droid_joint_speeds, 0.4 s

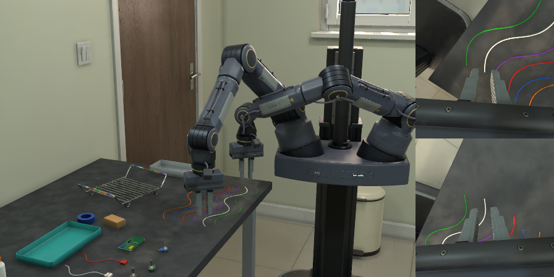R joints 13 47 -13 75 -11 51 -42, 539 -400 45, 1 1 -100, 44 -90 0, 18. L joints -52 84 38 65 -50 67 124, 221 -322 49, -2 0 -100, 44 -90 -1, 18. Torso joints 516. Camera 1938 -66 677, -94 -21 -27, -22 98 -1

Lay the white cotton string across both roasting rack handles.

[0.00, 0.04, -0.01, -0.02, -0.01, 0.00, -0.01, 0.83, 0.02, 0.05, 0.05, 0.02, -0.12, 0.00, 0.09, 0.83, 0.002]
